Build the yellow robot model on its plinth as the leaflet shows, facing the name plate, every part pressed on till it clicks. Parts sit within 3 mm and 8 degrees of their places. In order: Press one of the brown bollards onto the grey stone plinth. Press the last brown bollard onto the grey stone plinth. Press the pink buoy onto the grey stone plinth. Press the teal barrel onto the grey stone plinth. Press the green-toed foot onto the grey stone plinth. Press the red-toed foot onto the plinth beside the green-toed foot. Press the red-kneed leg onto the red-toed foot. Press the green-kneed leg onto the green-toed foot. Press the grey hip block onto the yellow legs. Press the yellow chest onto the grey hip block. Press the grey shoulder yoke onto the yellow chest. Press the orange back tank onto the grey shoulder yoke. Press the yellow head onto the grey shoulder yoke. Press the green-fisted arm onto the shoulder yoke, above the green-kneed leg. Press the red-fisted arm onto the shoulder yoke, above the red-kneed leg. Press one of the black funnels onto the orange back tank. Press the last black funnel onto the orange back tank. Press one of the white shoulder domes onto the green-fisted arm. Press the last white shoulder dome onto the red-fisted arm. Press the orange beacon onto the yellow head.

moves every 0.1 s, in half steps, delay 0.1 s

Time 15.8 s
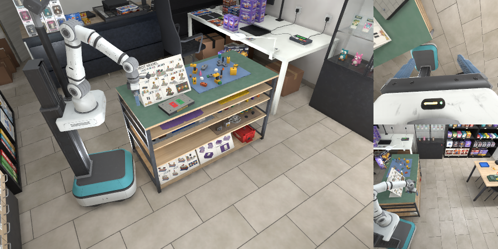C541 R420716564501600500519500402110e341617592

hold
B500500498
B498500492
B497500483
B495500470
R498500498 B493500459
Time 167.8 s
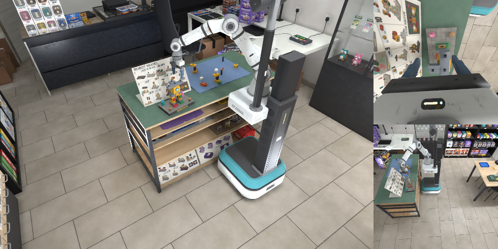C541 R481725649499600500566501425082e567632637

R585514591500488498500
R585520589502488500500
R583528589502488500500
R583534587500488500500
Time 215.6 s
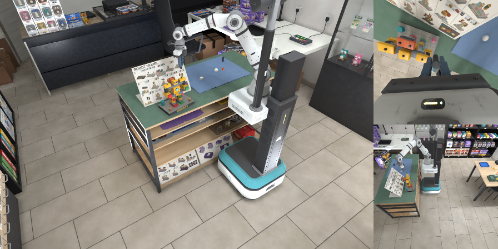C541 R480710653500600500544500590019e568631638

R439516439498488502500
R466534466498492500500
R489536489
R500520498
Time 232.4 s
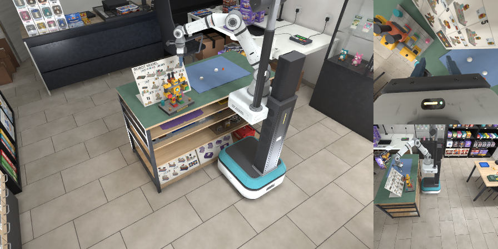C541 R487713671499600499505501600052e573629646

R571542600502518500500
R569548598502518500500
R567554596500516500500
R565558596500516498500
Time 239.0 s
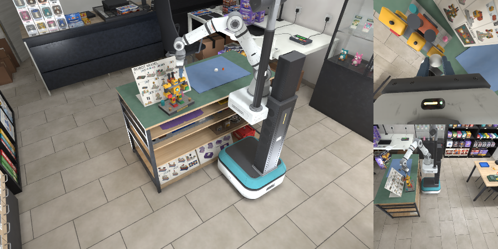C541 R485721642500600500512500599032e572629634

R500520502498502500500
R500518500
R500518500500500500500
R500522500
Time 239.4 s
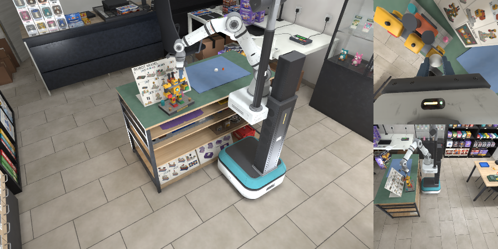C541 R485725643500600499513501599032e570629635

R500524500
R500524500
R500524500
hold
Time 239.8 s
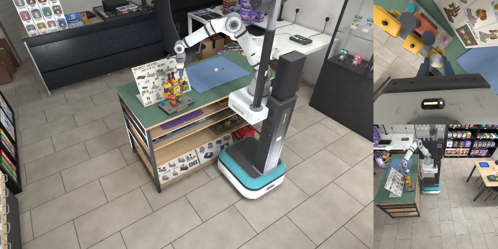C541 R485727643499600500512500599032e569630635

R500510500
R500500500
R500498500
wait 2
R500498500500500500520
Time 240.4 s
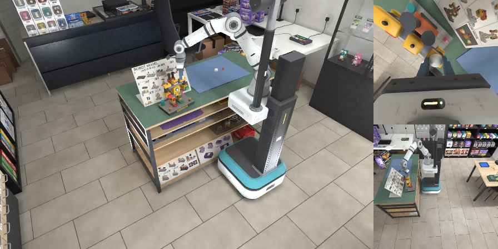C541 R485727643500600500512500599032e570630635

hold
hold
hold
R500500500
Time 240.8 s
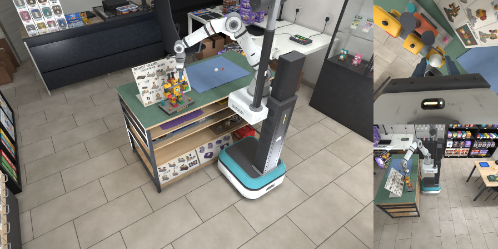C541 R485726643500600500512500599052e570630635

hold
R502486502
R502458504
R515440527500504500500
R541444564500508500500
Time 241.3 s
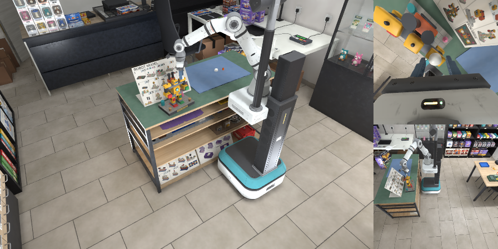C541 R485723643500600500512500599052e571629635

R563464598500512500500
R572484614500514500500
R572500616500514500500
R572508616500514500500
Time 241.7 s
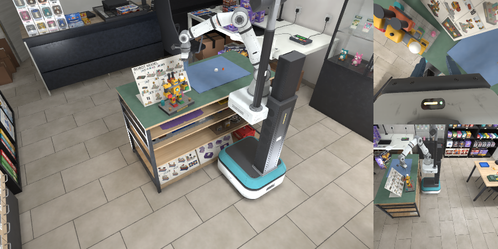C541 R496715659499600500519500598052e581624640

R574514616500516498500
R572516616502516498500
R572522616502514498500
R572526616502514500500
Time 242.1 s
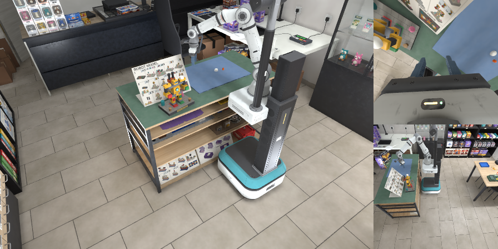C541 R511718682499600499529501596052e588622647

R572528616500514500500
R572532614500514500500
R570534614502514498500
R570538614502514498500
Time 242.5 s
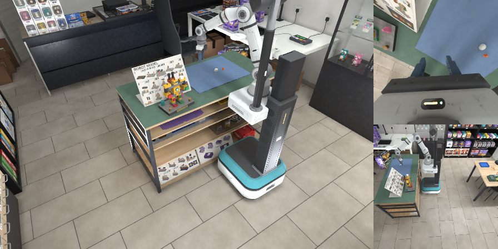C541 R527724708499600499540501592052e592623658

R568540614502514500500
R570546612500514500500
R568550610502514500500
R566556608502514498500
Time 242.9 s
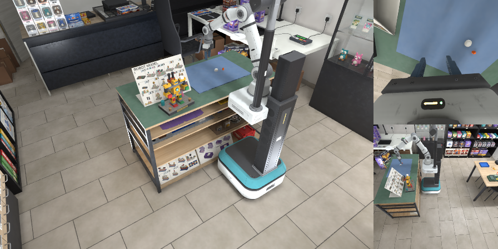C541 R540731727499600499547501588052e593626667

R564564606502512498500
R563572602502512500500
R555578589502510500500
R544582574502510500500
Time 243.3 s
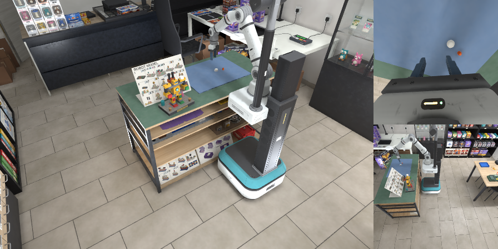C541 R553743748499600500555500584052e594634682

R529578552
R516570531500504500500
R507548512
hold
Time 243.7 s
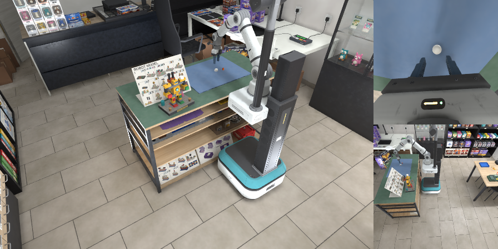C541 R560759760499600500559501581052e593643694

R500504500502500500500
hold
R500500500
R500502500
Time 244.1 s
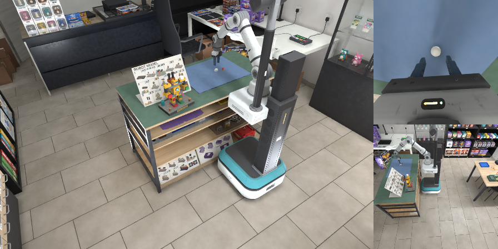C541 R561762760499600500559500581052e593645695

R500520500
R500540500
R500560500
R500566500
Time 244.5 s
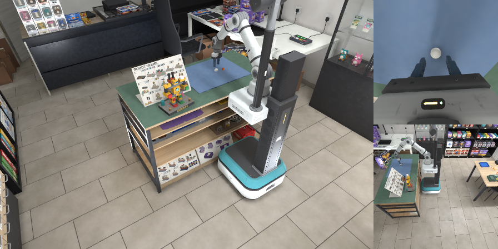C541 R561768760499600500559500581052e592648698

R500558500
R500542500
R500522500
hold
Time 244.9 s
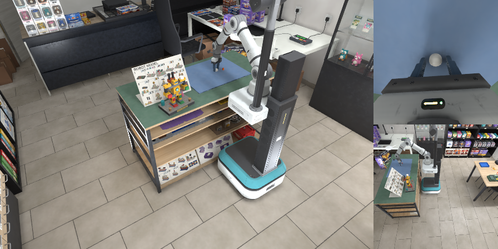C541 R561777760499600500559500581052e590653701

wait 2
R500500500500500500460
R500500500500500500460
R500500500500500500460
hold
R500498500500500500460
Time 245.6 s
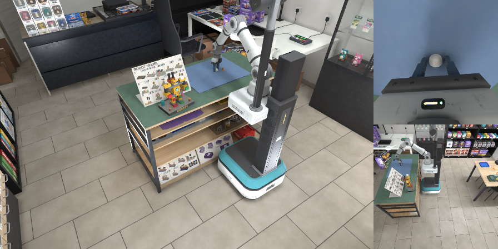C541 R561778760499600500559500581038e590653702

R500500500500500500467
hold
hold
R500484498
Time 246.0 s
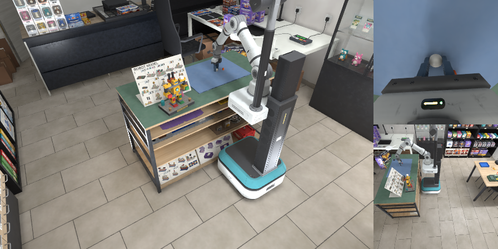C541 R560778760499600500559500581032e590654702

R500458498
R495424490
R483400473500498500500
R468390454500496498500
